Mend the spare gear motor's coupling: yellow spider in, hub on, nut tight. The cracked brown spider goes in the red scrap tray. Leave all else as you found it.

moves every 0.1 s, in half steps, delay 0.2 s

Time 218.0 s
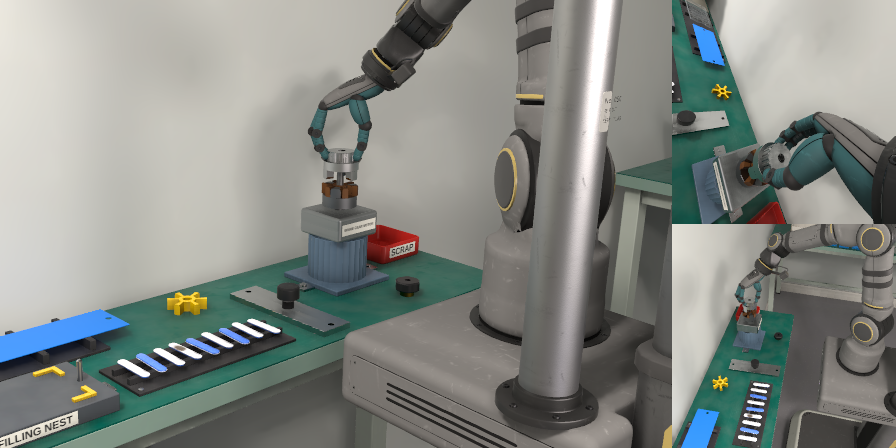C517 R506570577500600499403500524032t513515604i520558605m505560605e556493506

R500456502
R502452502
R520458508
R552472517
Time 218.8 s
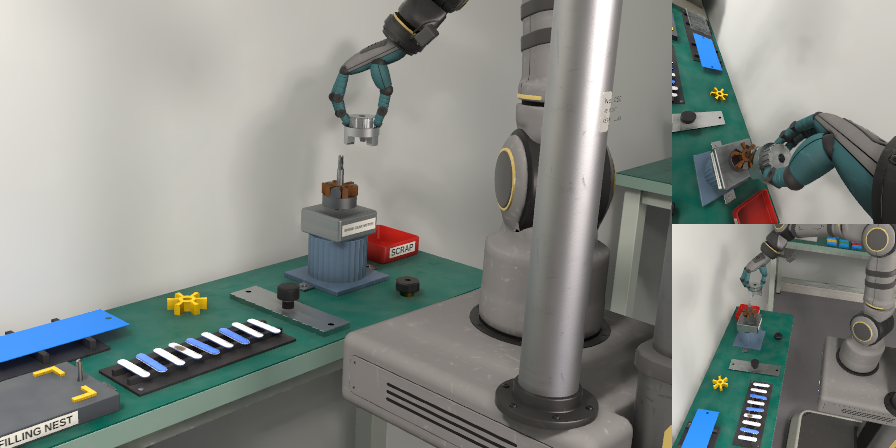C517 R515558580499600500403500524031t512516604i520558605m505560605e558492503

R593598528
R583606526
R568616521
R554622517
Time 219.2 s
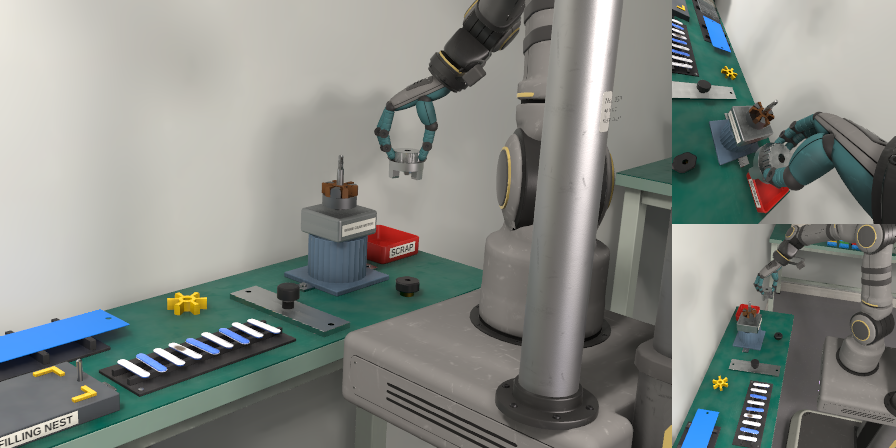C517 R531573586499600499403499524031t512516604i520558605m505560605e560494510

R538620513
R526610509
R514590504
R506568502
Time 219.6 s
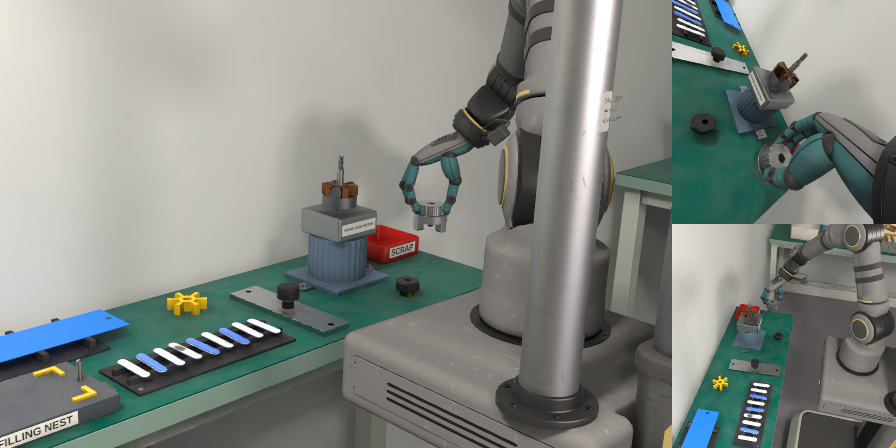C517 R540593589499600499403499524031t512516604i520558605m505560605e563499522

R502550500
R500536500
R500524500
R500512500
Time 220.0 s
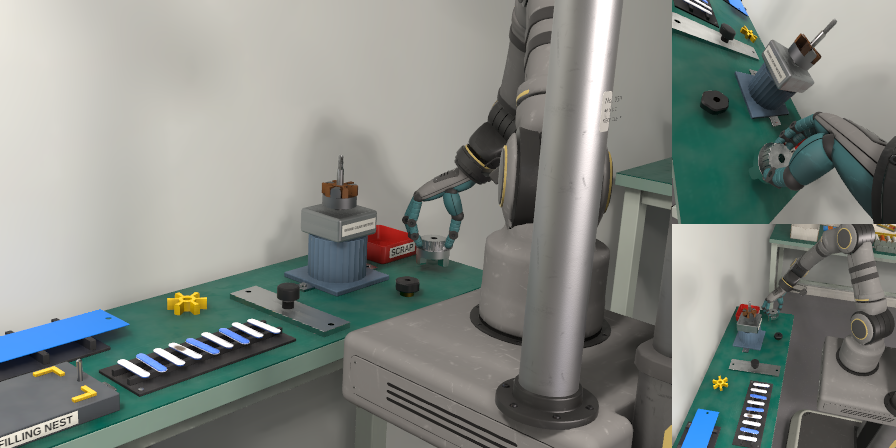C517 R541605589499600499403500524031t512516604i520558605m505560605e565504529

hold
hold
hold
R498500500500502500500t502518496i498490498m500491498
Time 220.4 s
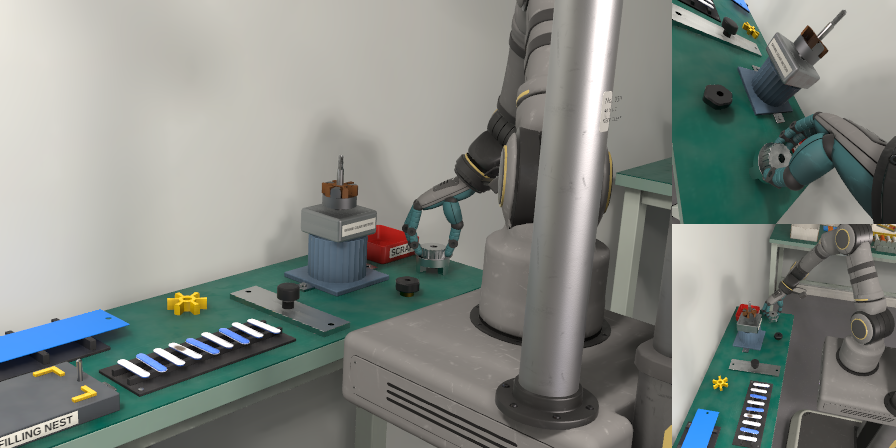C517 R541608589499600499403500524031t512516604i520558605m505560605e565506531

Rt501506499i499497499m500497499
Rt500499500i500501500m500501500
R500496502t500499500m500501500
R500478500t500499500i500502500m500502500
R500452500t500499500i500502500m500503500
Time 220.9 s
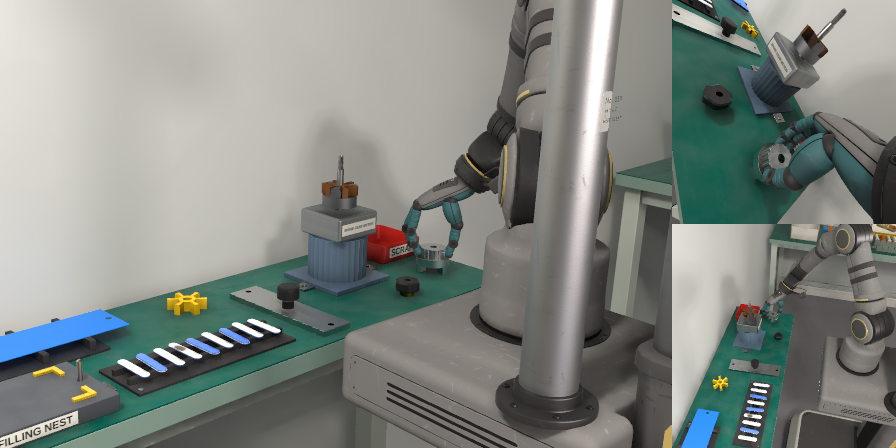C517 R541608589499600500403500525033t512514604i520559605m505561605e565506531

R496420500496500500500t500496500i500508500m500506500
R492394500492500502500t500491500i500512500m500511500
R484378496490500502500i500511500
R474372495488500502500t500495500i500507500m501506500
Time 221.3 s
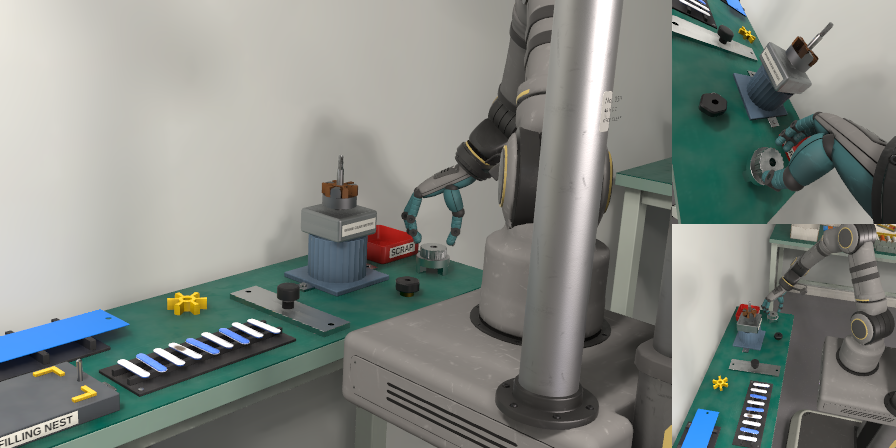C517 R541601589499600499403500525038t512512604i520562605m505564605e564503527

R458374489488500502500
R442382485488500502500
R424398480488500504500
R405414474488498504500
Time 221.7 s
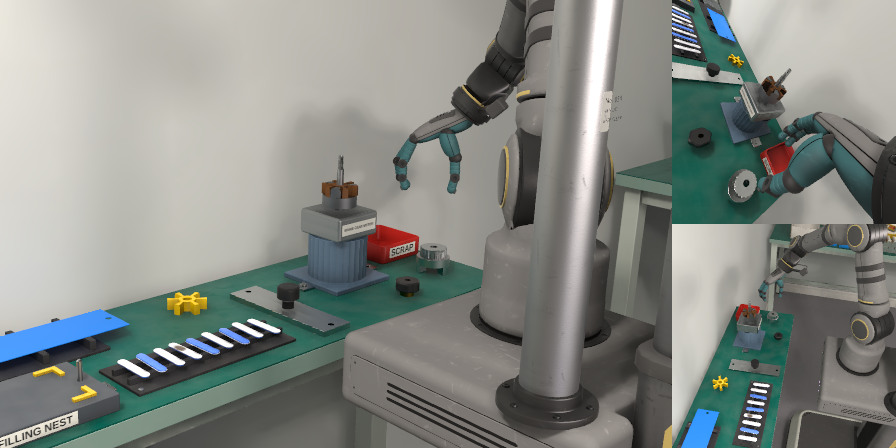C517 R537580588498600493403500526056t512505604i520573606m505573605e562497518

R391436470488498504500
R385456468490500502500
R393488470490500502500
R411514476492500502500
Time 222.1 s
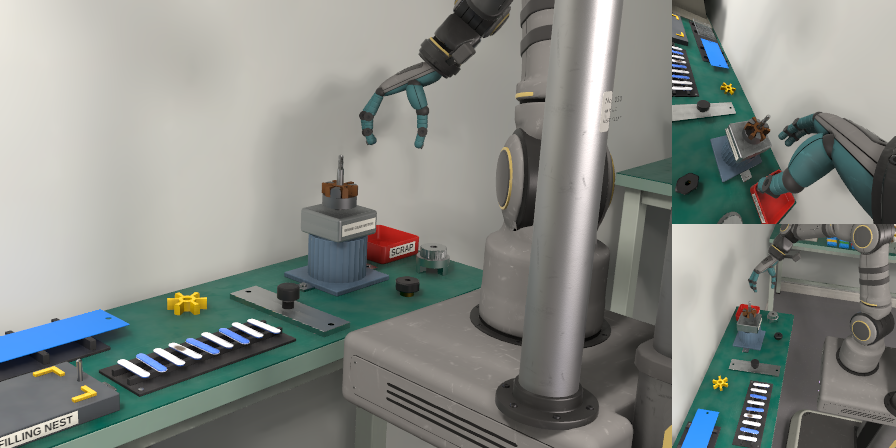C517 R523564583496599487403500525056t512504604i520573606m506573605e559495512

R442532485492500502500
R468536493
R488528498
hold
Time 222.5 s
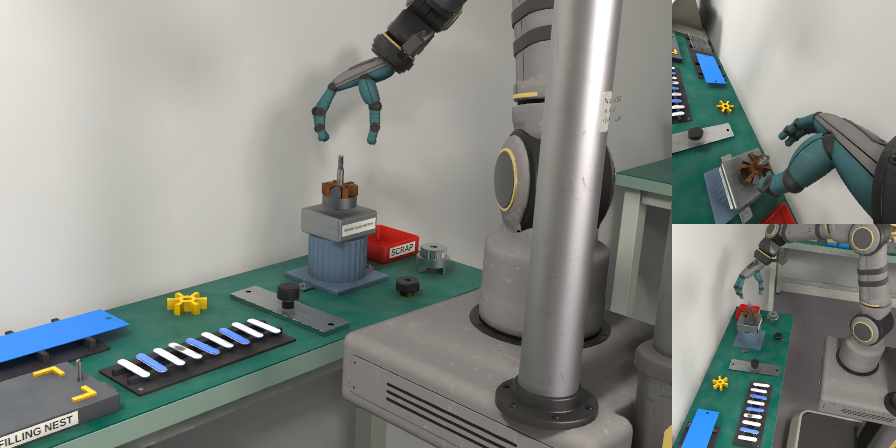C517 R507565579496598481403501525056t512504604i520573606m506573605e556495512

R500504500500500502500
hold
hold
hold
